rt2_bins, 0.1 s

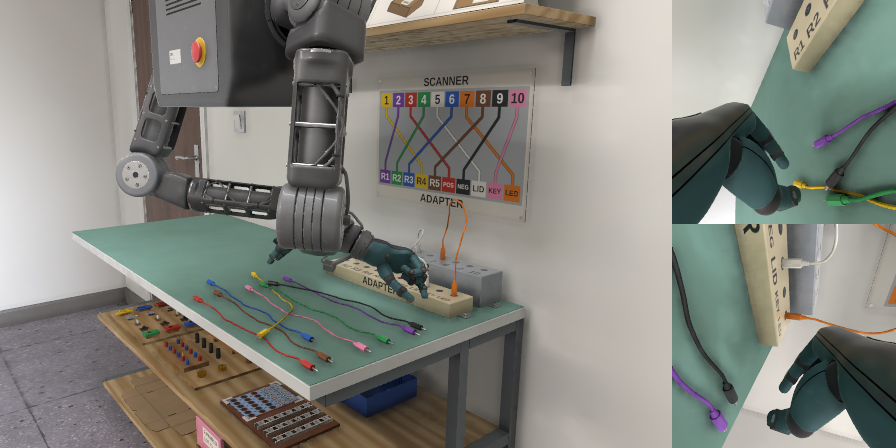R 297 -203 71, -5 -82 -57, 100 -5 -1, 12, tips 15 28 125, 15 66 125, 7 43 74, -10 40 66. L 220 213 73, -31 57 -76, -88 -47 0, 12, tips 15 -28 124, 15 -66 126, 6 -43 74, -10 -40 66. Base. Camera -510 -971 444, 60 77 -20, 79 -61 0

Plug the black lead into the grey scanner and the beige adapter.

0 128 128 119 128 128 130 223 128 128 128 128 128 128 128 128 128 128 128 128 128 128 128 128 128 128 225 128 128 128 128 128 128 128 128 128 128 128 128 128 128 128
